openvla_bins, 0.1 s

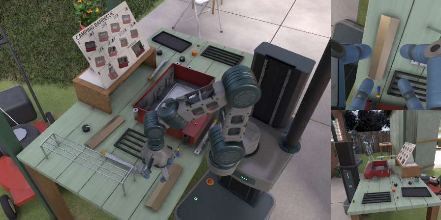R -31 229 1125, 1 70 72, -50 -62 61, 67, tips 0 -43 157, 43 0 158, 0 43 158, -43 0 158. Base. Camera 1167, -1 -69 -72

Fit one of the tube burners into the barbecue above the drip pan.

117 119 133 128 145 145 106 128 128 128 128 128 128 128 128 128 128 128 128 128 128 128
